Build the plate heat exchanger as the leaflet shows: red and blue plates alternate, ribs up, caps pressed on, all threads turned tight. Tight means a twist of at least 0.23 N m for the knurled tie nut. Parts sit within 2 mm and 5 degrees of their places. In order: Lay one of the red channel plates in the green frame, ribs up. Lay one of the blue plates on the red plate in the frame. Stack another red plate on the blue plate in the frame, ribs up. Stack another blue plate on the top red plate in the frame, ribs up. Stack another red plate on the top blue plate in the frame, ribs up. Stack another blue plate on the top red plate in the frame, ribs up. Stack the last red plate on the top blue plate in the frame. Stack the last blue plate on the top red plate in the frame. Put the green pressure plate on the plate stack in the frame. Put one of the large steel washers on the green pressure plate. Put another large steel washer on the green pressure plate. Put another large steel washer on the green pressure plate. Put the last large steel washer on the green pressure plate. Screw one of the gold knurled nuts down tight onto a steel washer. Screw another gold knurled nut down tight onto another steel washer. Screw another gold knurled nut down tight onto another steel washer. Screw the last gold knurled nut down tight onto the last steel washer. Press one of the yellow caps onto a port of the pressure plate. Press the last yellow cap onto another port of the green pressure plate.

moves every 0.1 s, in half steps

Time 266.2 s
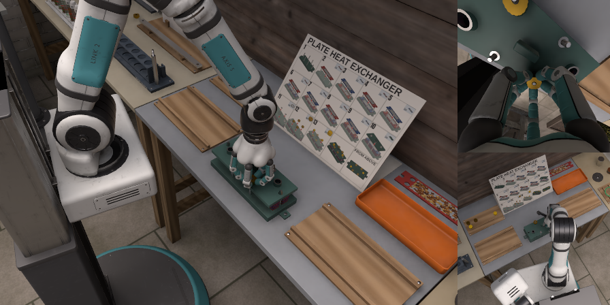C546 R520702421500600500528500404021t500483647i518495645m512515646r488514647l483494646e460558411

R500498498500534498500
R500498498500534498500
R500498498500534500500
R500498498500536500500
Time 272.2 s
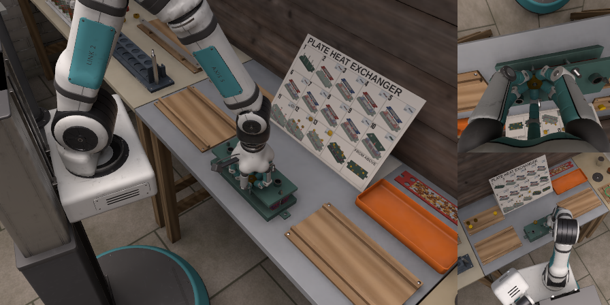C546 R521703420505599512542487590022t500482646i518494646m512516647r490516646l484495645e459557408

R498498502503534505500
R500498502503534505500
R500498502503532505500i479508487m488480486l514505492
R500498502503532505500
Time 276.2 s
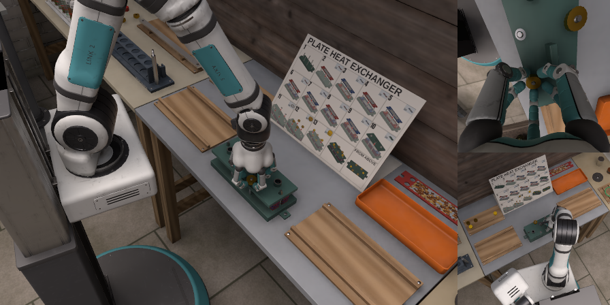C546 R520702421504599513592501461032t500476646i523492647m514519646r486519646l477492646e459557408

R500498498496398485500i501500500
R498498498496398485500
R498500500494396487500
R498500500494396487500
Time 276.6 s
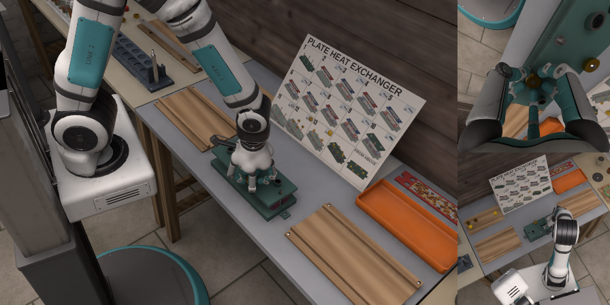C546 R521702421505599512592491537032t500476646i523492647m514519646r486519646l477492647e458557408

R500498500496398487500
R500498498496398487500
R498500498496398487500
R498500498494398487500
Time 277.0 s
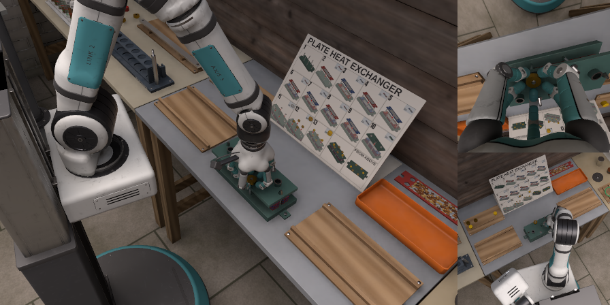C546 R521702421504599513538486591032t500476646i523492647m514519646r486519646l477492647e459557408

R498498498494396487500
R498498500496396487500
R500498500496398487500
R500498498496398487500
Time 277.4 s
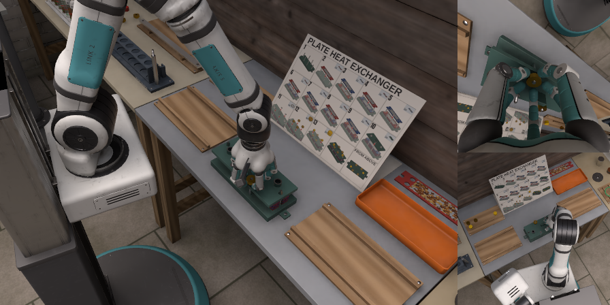C546 R521702421504599512461490591032t500476646i523492647m514519646r486519646l477492647e459557408

R498498498496396487500
R498500498496398485500i499500500
R498502500496418487500t500504500i496501500m498498500r502498500l504501500
R498506500497446493500i495502500m498497500r503497500
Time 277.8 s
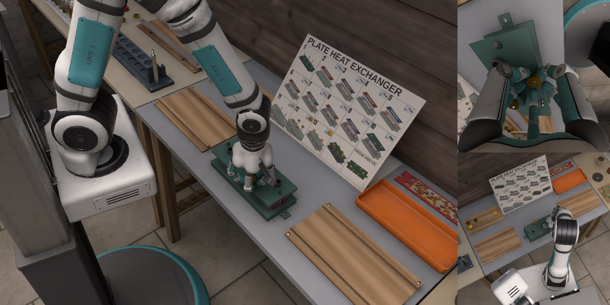C546 R520702421505599512412498547030t500477646i522493647m513519646r486518646l478493647e459557408

R498506498498470498500t500504500l505502500
R500502498t500504500i495502500m498497500r503497500l505502500
Rt500504500i500500499m501500500r502497500l505502500
Rt500499500r502496500l500500499
Rt500504498i492502496m496494497r503495497l507502496
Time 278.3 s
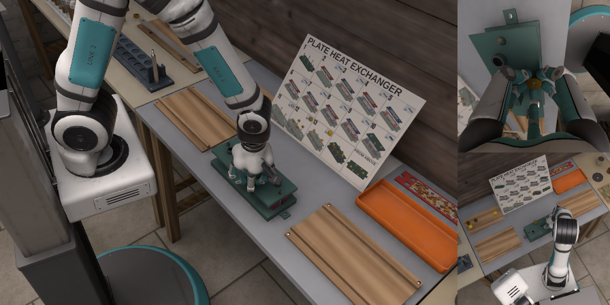C546 R521703421504599512408499539025t500480647i520494647m513518647r489516647l481494648e460558408

R498500500502532502500t500509495i485505493m491488493r507490493l514504492
R498500498505574509500t500511495i483505492m490487492r508489492l515505492
R500498498504596513500
R500498500504602513500t500511494i483506491m490487491r509487491l516506491
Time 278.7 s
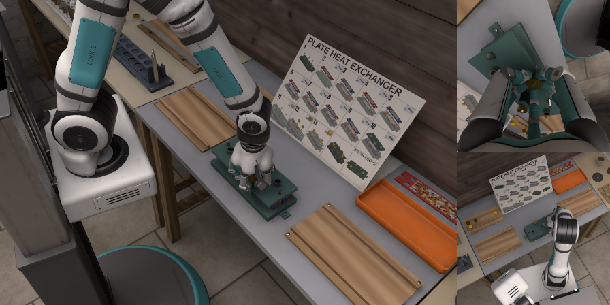C546 R521703421504599512435493576022t500482646i518494646m512516646r490515646l482494646e460558408

R498498500506602513500t500513493i480506489m488484489r510484489l519506489
R498498500506602513500t500513492i479507487m487483488r511483488l519506488
R498498500506602513500m486484488
R498498502506602513500l518506489
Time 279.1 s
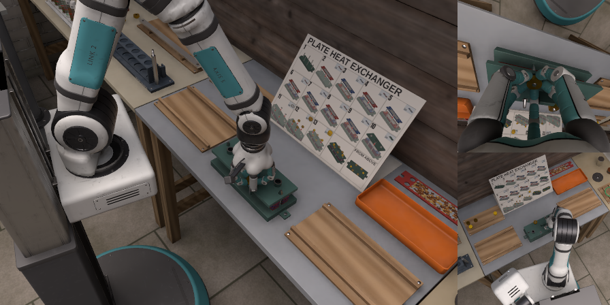C546 R521703420505599512508487599021t500482645i518495646m513516646r490515646l483494645e460558408

R498498502506602513500t500512493
R498498502506602513500
R500498502506604513500
R500498502506604513500
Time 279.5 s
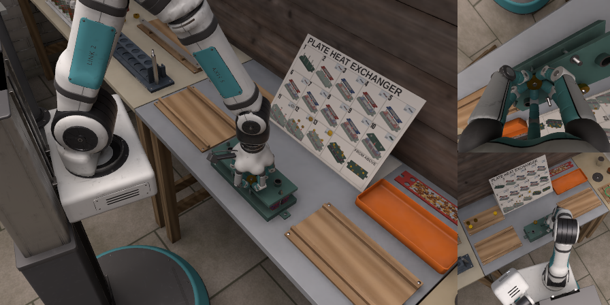C546 R521703420505599512576489564021t500482645i518494646m513516646r491515645l484494645e460558408

R500498502506602513500
R500498502506602513500m485484487r509484489l517506491
R500498502508602513500
R500498502508602513500
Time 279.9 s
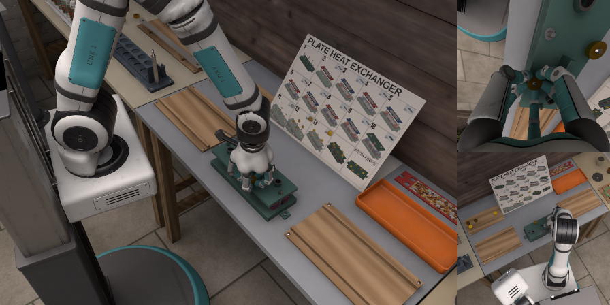C546 R520703420505599512600496491021t500482645i518494647m513516646r491515645l484494645e460558408

R502496502506604513500
R502496502506604513500
R502498502506602511500
R502498502506602511500
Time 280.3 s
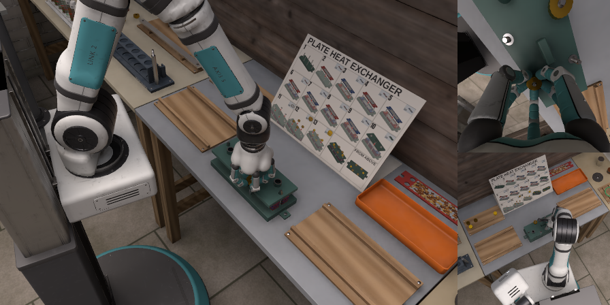C546 R520704420504599511564506423021t500482646i518494647m512515646r490514644l484493645e460558408

R502496502508602512500t501513493i478508486r509485491l516507491
R502498500508604512500
R502498500506604511500
R502498500506602511500t501514492r509486491l517509489
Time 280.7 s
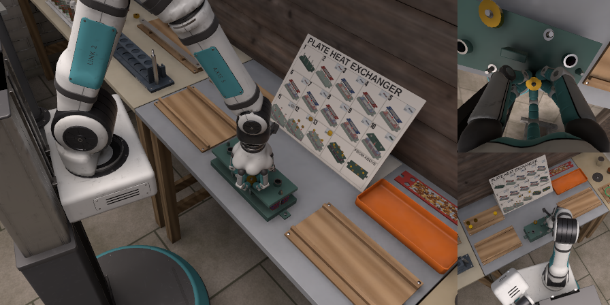C546 R520704420504599512490512401021t500481646i518495647m512515645r489514644l483493646e460558408

R500498500506602511500
R500498500506602511500
R500498500506602511500t501514492i479506486m487486489r510487491
R500498500506604513500
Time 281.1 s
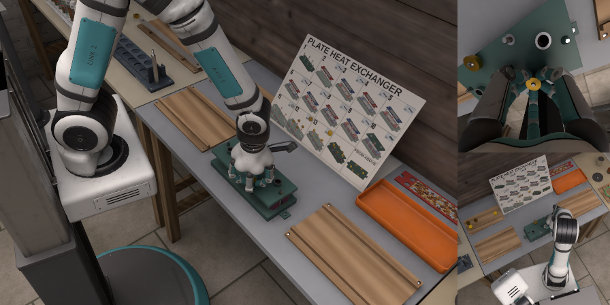C546 R520704421504599512423511437021t500481646i518495646m511515645r489514645l482493646e460558408

R500498500506604513500
R500496500505582509500t501509496i487504493m492491495r507492495l511506494
R500492500502532502500t500501499i498501499m499498499r501498499l502501499
R500488500499478496500t500499500i501500501m501500500r500500499l500499500
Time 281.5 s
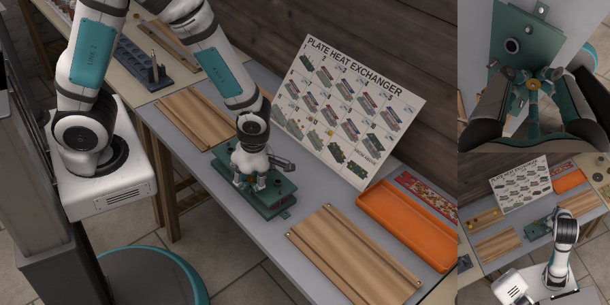C546 R520703421504599512401506487022t500481646i518495646m511516646r488515646l482493647e460558408

R500490500497432491500r500500499l500499499
R500494500498406489500t500499500i500499499m500500499r500500499l500500499
R500498500496398487500t500498500m500500499l499500499
R498498498496398485500t500497500i501498499m501501499r500502500l497500500
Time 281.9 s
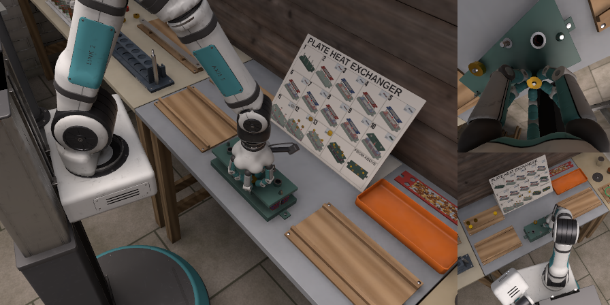C546 R521702421504599512428512431026t500480646i520495646m512518646r486516645l481492646e459557408

R498498498496398487500r501502499
R500500498496396487500
R500500500496396487500t500499500i502499500r500501500l498500500
R498498500496398487500m500500501
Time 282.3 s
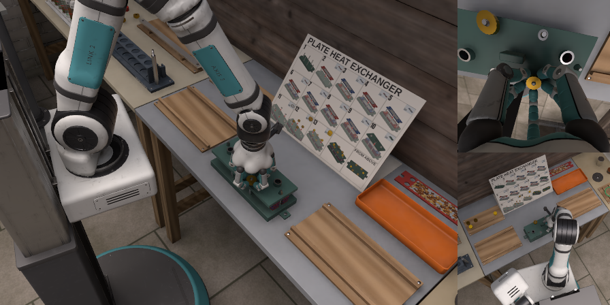C546 R521702421504599513500513401029t500477646i522494646m513518645r486518645l478492646e459557408

R498498498496398487500
R498500498496396487500
R498500498496396487500t500499500m500501500r500501501
R500498500496398487500m501501500r499501501
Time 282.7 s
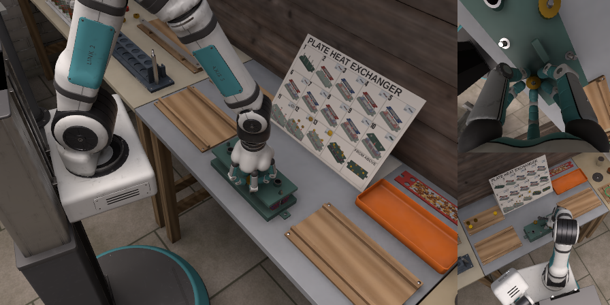C546 R521702421504599513571506430030t500477646i523493646m513518646r487518645l477492646e459557408

R500498500496398485500i500499500
R498500500496396485500i501499501m501501501
R498500498494396487500
R498498498494398487500
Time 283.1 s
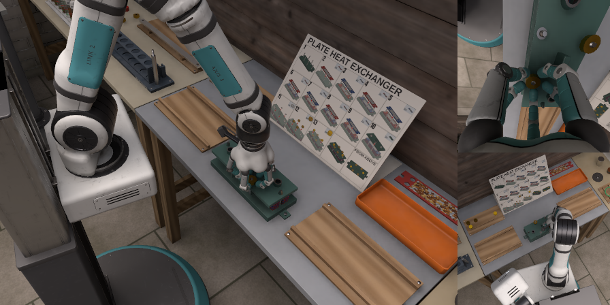C546 R521702421505599513600495501032t500476646i523493647m514519646r486519646l477492646e459557408

R498498498496398487500
R498498498496398487500
R500500500494396487500
R500500500494396487500
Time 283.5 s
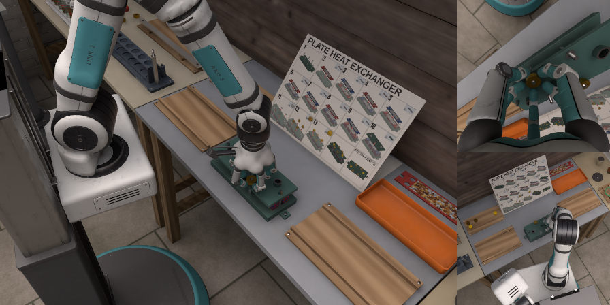C546 R521702421504599512569488571032t500476646i524493647m514519647r486519646l477492646e459557408

R498498498496398487500
R498498498496398487500
R498498498496396487500
R500498500496396487500
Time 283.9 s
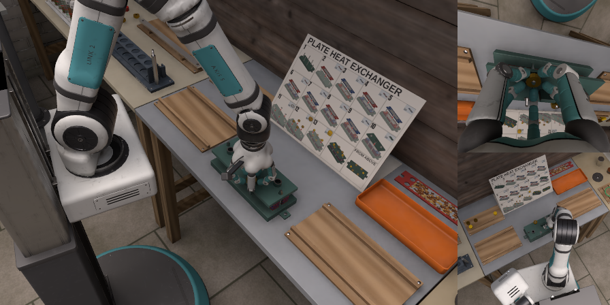C546 R520702421504599513497488599032t500476646i524493647m514519647r486519646l477492646e459557408

R500500500496398485500
R498500500496398485500
R498498498494398487500r500501501
R498500498496408489500t500502500i497501499m498498500r501499500l502501500
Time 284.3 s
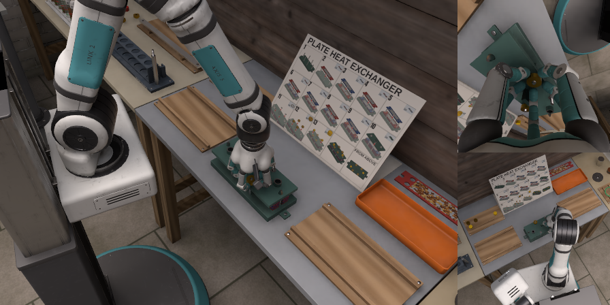C546 R521702421504599513427495568032t500476646i524493647m514519647r486519646l477492646e459557408

R500504498497434491500t500504500i494502499m497496500r503497500l504502500
R500506498499460494500i495502500r503496500
R498504500t500504500i496501500m497496500l504502500
Rt500504500i501499500m500500499r503496500l504502500
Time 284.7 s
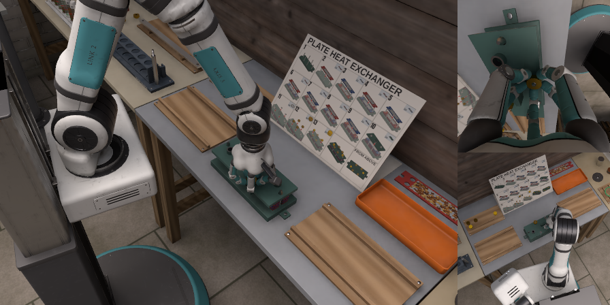C546 R521703421504599513408499539026t500479646i520494647m512517647r488516647l480493647e460558408

R500500500500500500500t500504501r501500500l500501500
Rt500503498i492502496m495493496r504495496l507502496
Rt500508495i483505492m490485492r509488492l514504492
R498500500502516502500t500511492i479506489m487482489r511484489l518505489
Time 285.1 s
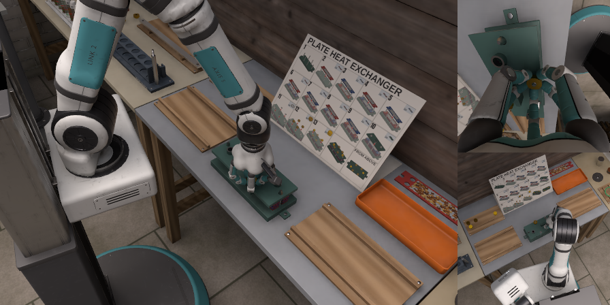C546 R521703421504599513408499539022t500481646i519494646m512516646r489515646l482494646e460558408

R498498498503556507500t500509495i484505492m490487492r509488493l514505493
R500498498504590511500t500510495r509488493l515505492
R500498500504602513500m489487492r509488492
R498498500504602513500t500511493i481507489m488485489r511486489l518505489
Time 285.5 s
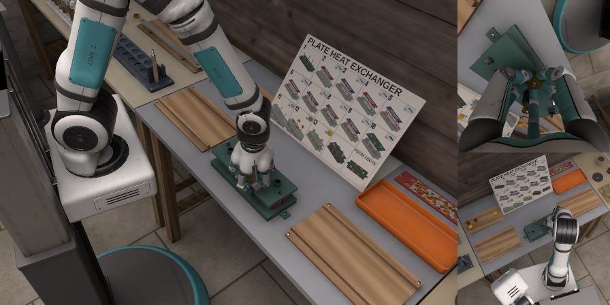C546 R521703421504599512444492583021t500482646i519494646m512515647r490515646l482494646e460558408

R498500500506602513500t500513492i479507487m486483487r512484487l519506488
R498500500506604513500t500513493r511484488
R498498500506604513500l518505489
R498498500506602513500t500512494m485483487
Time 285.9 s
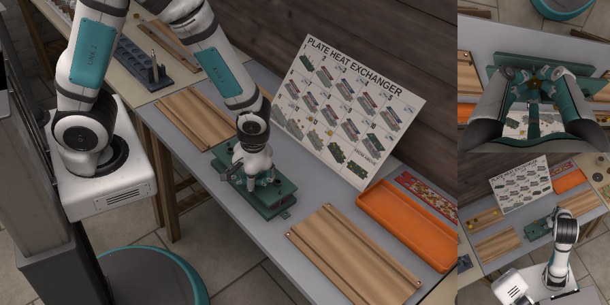C546 R521704420505599512520487597021t500482645i519494646m512515647r490515646l483495645e460558408

R498498500506602513500
R498498502506602513500
R498498502506602513500
R498498502506604513500i479509487l518504490
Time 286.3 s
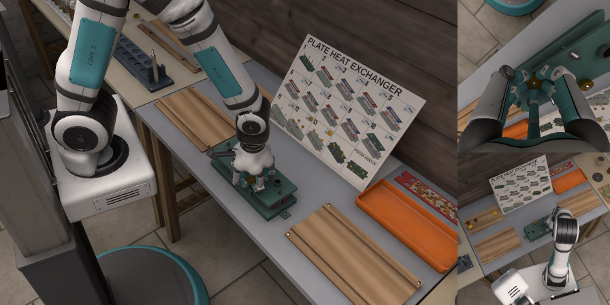C546 R521704420505599512583489554020t500482645i519494646m513515647r490514645l483495645e460558408

R498498502508604513500
R500498502508602513500m484484486l517503491
R500498502506602513500
R500498502506602513500r509485491
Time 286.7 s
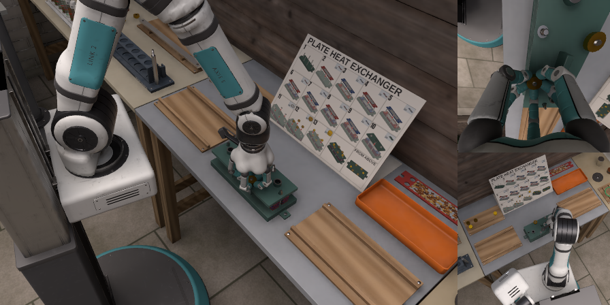C546 R520704420505599511598498479020t500481646i519494647m512515647r490514645l483494645e460558408

R500498502508604513500
R500498502508604512500
R500498502506604511500t501514492m485484487r510487491
R500498502506602513500
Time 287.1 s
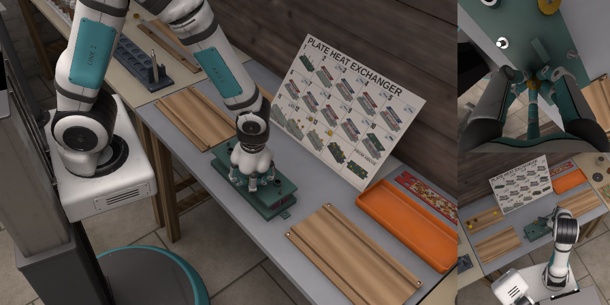C546 R520704420505599512554507416020t500481646i519495647m511515646r489513645l483493645e460558408

R500498502506602513500t501514492i478507486r511488491l517505491
R500498502506604511500
R502498502506604511500
R502498502506602511500
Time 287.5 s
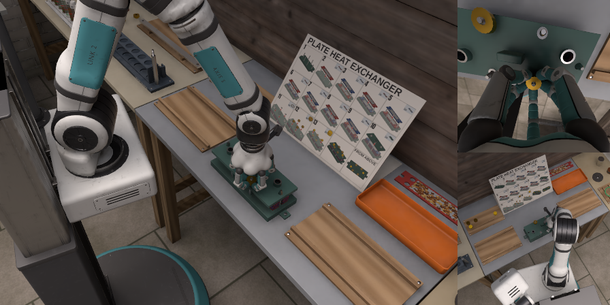C546 R520704420504599512478512403020t500481646i519495647m511514646r489513645l482493646e460558408

R502498500506602511500
R502498500506604511500i478506486m487485488r512488491l518504490
R502498500506604511500
R502498500506604511500
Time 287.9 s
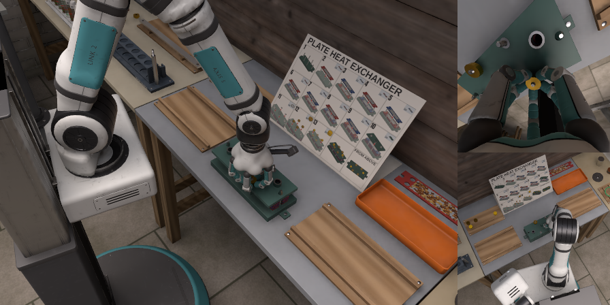C546 R520704420504599512416510447020t500481646i518495646m511514645r489513645l482493646e460558408

R502498500506598511500t501512493i483504490m489488492r510490493l516504492
R502494500t500505498i493502497m496495498r504496498l506501498
R502490500500500500500t500499500i500500501m499500500r500499500l500500499
R500490500499450494500i501500500m500500499r500500499l500500499
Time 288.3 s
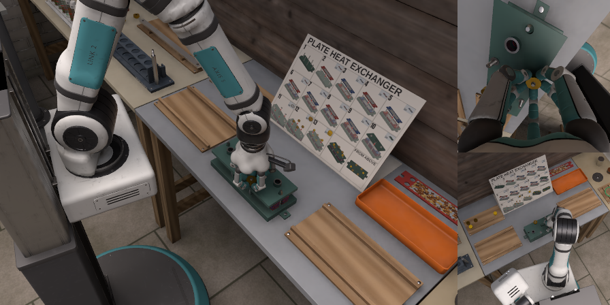C546 R520703421504599512401506484022t500480646i519495647m512515647r488515646l481493647e460558408

R500494500498414488500t500499500m500500499r500500499l500500499
R500496500496400485500t500499500i499499499m500500499r500500499l499499500
R500498500496396487500t500497500i501499499m501501499r500502499l497499500
R500498498496396487500i502499499m502500499
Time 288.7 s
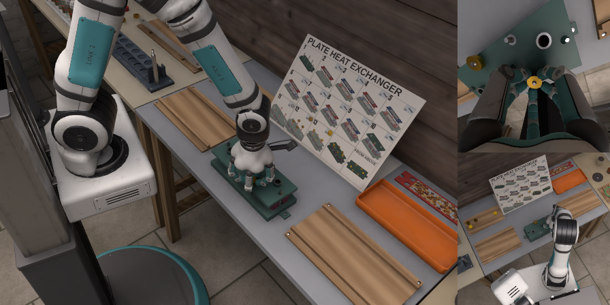C546 R520702421504599512437512424027t500478646i521495647m512519647r487515646l480493646e459557408

R500500498496398487500r500502499
R498500498496398487500i501499500
R498500498496396487500
R500498498496396487500
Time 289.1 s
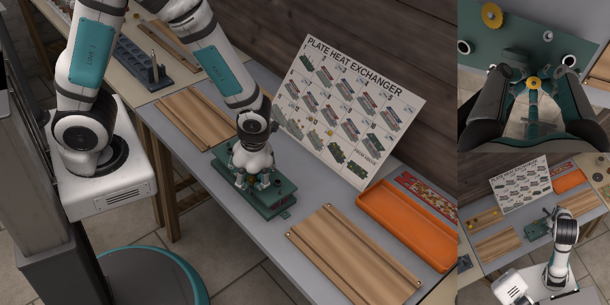C546 R520703421504599512511512401029t500476646i522493646m513518646r487517645l478492646e459557408

R500498500496396487500m500501501r500501501
R498498500496398487500i501499500r499501501l499500500
R498500498496398487500
R498500498496396485500m501501500r500501501
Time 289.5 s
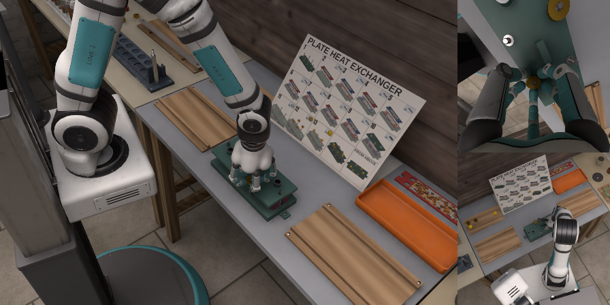C546 R521702421504599513578505438031t500476646i522494646m514519646r486518646l478492646e459557408

R498500500496396487500t500499500i501499501r500501501l499500501
R498498500494398487500
R500498500496398487500
R500498498496398487500
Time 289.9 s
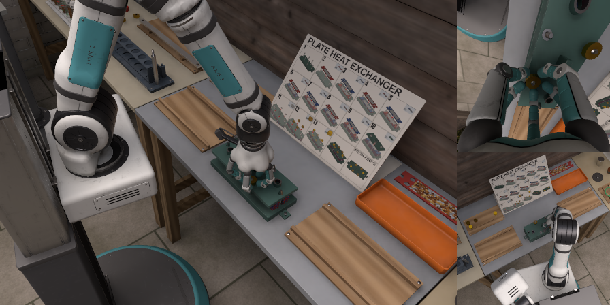C546 R521702421504599513599494512032t500476646i523493647m514519646r486519647l477492647e459557408

R498500498496398487500r500501500
R498500498496396487500
R498498498494396487500
R500498500494398485500
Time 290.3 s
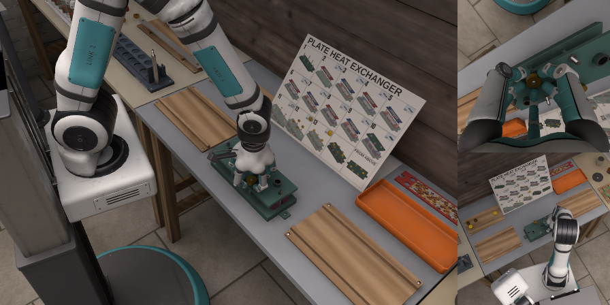C546 R521703421504599513561488579033t500475646i523493647m514519646r486520647l477492647e459557408

R500498500496398485500
R498500500496396487500
R498500498494396487500
R498498498494398487500
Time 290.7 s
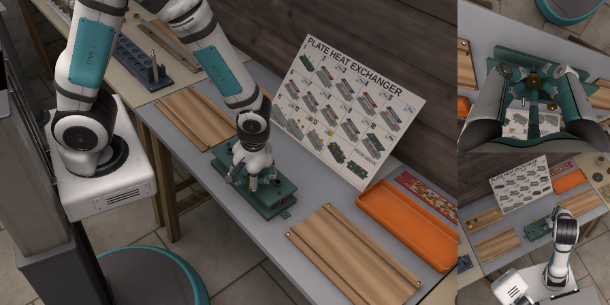C546 R521703421505599512486488598033t500475646i523493647m514519646r486520647l477492647e459557408

R498498500496398487500
R498500500496396487500
R500500498496400487500t500501500i498500500r501499500l502501500
R500502498496424489500t500504500i495501500m498497501r503496500l505502500
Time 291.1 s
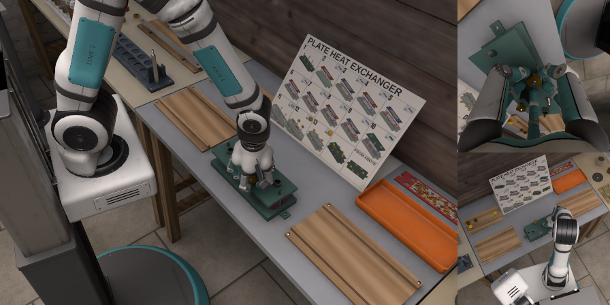C546 R521703421504599513426495567033t500475646i523493647m514519646r486520646l477492647e459557408

R498506500497450493500t500505500i495502500l505502500
R498506500498474498500t500505500i495502500m497496500r503496500l506502500
Rt500505500i499500499m496495499r503496500l505502499
Rt500502499i496501498m497497498r502497498l504501498
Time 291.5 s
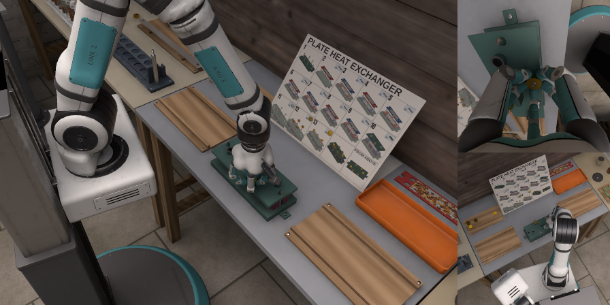C546 R521703421504599512408499539025t500480647i520494647m512517647r488517647l482494647e460558408

Rt500507496i488503494m493490494r508490493l511504493
R498500500502506500500t500512493i480506489m489484489r512484488l518506489
R498500500503540505500t500512493
R498498500505580509500t500510494i483506491m490487491r510487491l515505491
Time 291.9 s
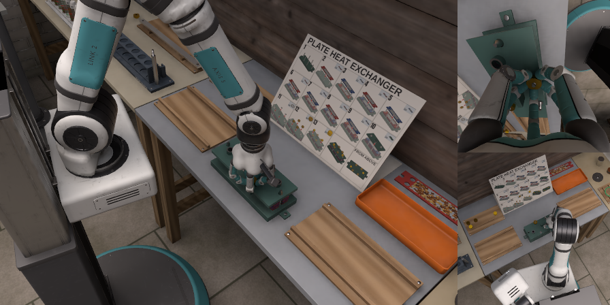C546 R521704421504599512414497551021t500482646i518492646m512514646r489515646l483496646e460558408

R498498500504598513500t500508495i487508492m490490492r508488492l514502492
R498498500506602513500t500509495i486509491m489490492r508487492l515501492
R498498500506604513500t500511494i483511489m487488490r509485490l518501490
R498498500506604513500t500513493i481512488m485486488r510483488l519502489
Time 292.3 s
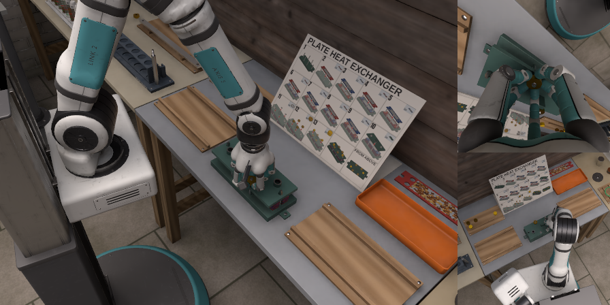C546 R521704421505599513473489596021t500482645i518491646m513514646r492516646l483496646e460558408

R498498500506604513500r508482488l520501489
R498498500504602513500i481513488
R498498502506602513500l520500489
R498498502506604513500t500512494i481513487m484486488
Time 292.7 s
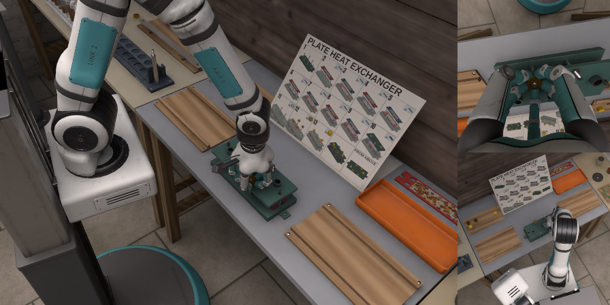C546 R521704420505599512549487586021t500482645i518492646m513514646r490515646l483496645e460558408

R498498502506590513500
R498498502505562509500i481514487r509482488l519498490
R500498502503544505500
R500498502503536505500
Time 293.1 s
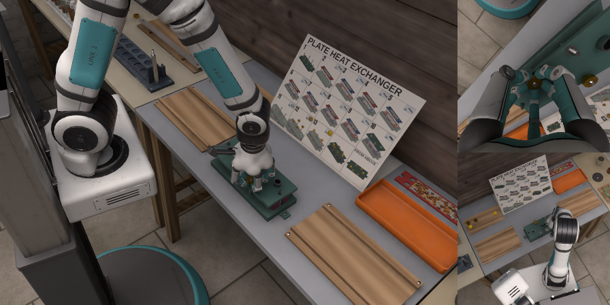C546 R521704420505599512586490550021t500482645i518492647m513514647r491515646l484496645e460558408

R500498502503534505500i481515486m483486487l519498490
R500498502503534505500
R500498502503542505500
R500498502505566509500
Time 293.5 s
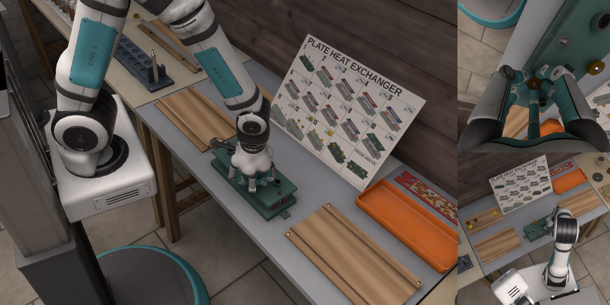C546 R521704420505599511597493525021t500482645i519493647m512515647r490515645l484496645e460558408

R500498502506590511500i480515486r509483489l519497491
R500498502508602512500
R500498502508604512500
R500498502506604513500
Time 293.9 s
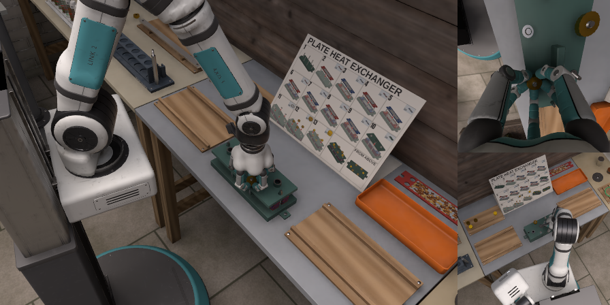C546 R520704420505599512589501454021t500481646i519493647m512514646r490514645l484495645e460558408

R502498502506602513500
R502498502507582509500i482517485r508484490l518496491
R502498502505554505500
R502498502503540505500
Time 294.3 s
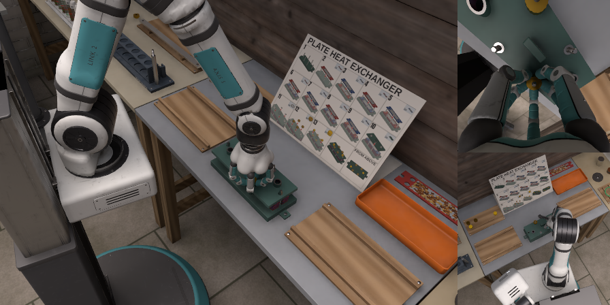C546 R520704420504599512548509413020t500481646i519493647m512514646r490514645l483495645e460558408

R502498502503536505500t501514492i480516484m484487488l519496491
R502498502504534503500
R502498502504536503500
R500498500500500500500
